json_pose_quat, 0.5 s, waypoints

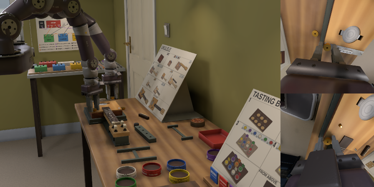R 410 -12 70, 2 0 -100, 83 56 2, 31. L 535 162 75, 0 0 -100, -100 -7 0, 31. Base. Camera 210 -1676 549, 25 94 -24, 97 -26 -3
{"right": {"position": [0.410, -0.012, 0.070], "rotation": [0.009, 0.471, 0.882, 0.006], "gripper": 0.031}, "left": {"position": [0.535, 0.162, 0.075], "rotation": [0.001, 0.731, -0.682, 0.001], "gripper": 0.031}, "base": [0.000, 0.000, 0.000]}

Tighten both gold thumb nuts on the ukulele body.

{"right": {"position": [0.411, -0.013, 0.070], "rotation": [0.007, 0.423, 0.906, 0.007], "gripper": 0.000}, "left": {"rotation": [0.003, 0.768, -0.641, 0.000], "gripper": 0.000}}
